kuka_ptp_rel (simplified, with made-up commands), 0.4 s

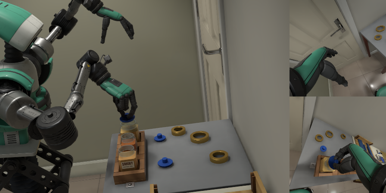R joints 85 56 -64 135 58 -112 93, 419 -183 1037, 0 0 -100, 88 -47 0, 9, tips 15 34 124, 23 58 125, 6 58 126, -10 43 56, -22 42 51. L joints 131 57 -80 117 92 -97 60, 424 169 1220, 0 0 -100, -100 0 0, 96, tips 15 12 123, 21 -106 124, 4 -106 125, -13 -107 122, -28 -104 102. Torso joints 246. Base. Camera 451 -1587 1623, 3 93 -36, 99 -8 -14

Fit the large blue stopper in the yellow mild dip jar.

R: PTP_REL {A1 0.03, A2 0.38, A3 -1.27, A4 0.39, A5 -0.56, A6 0.82, A7 0.62}
R: GRIP(0.0)
L: PTP_REL {A1 0.05, A2 -0.03, A3 0.03, A4 -0.02, A5 0.04, A6 -0.05, A7 0.00}
